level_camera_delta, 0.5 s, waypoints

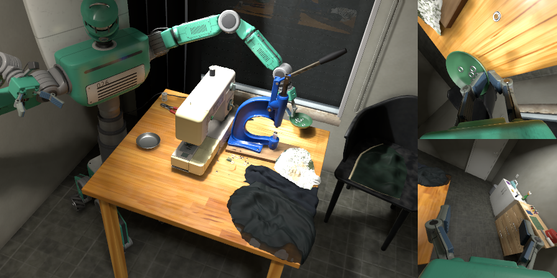R -474 758 972, 69 32 -65, -57 -31 -76, 116. L 456 1153 1519, 31 91 -27, -69 42 59, 5. Base. Camera 1232, 3 66 75, 100 -5 0

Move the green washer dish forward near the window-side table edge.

R500500500500500500500 L520551471499500499495 B500500500
